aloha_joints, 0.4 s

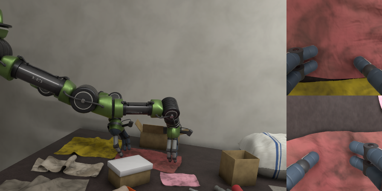R joints 26 61 32 32 -71 109, 772 -506 34, 5 -12 -99, -79 -61 4, 42, tips 0 -30 146, 12 29 147, -12 29 147. L joints -42 62 27 39 -78 67, 611 -336 23, 30 -23 -92, -77 -63 -9, 50, tips 0 37 146, 12 -31 146, -12 -31 147. Torso joints 346. Camera 81 -1264 444, 54 83 -14, 84 -54 8
[-0.727, 1.074, 0.479, 0.678, -1.361, 1.177, 0.40, 0.000, 0.037, 0.146, 0.012, -0.031, 0.146, -0.012, -0.031, 0.147, 0.449, 1.070, 0.555, 0.563, -1.245, 1.909, 0.33, 0.000, -0.030, 0.146, 0.012, 0.029, 0.147, -0.012, 0.029, 0.147, 0.346]

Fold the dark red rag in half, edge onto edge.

[-0.736, 1.027, 0.563, 0.657, -1.337, 1.272, 0.37, 0.000, 0.032, 0.146, 0.012, -0.031, 0.146, -0.012, -0.031, 0.147, 0.454, 1.104, 0.434, 0.586, -1.182, 1.855, 0.33, 0.000, -0.030, 0.146, 0.012, 0.028, 0.146, -0.012, 0.029, 0.146, 0.346]
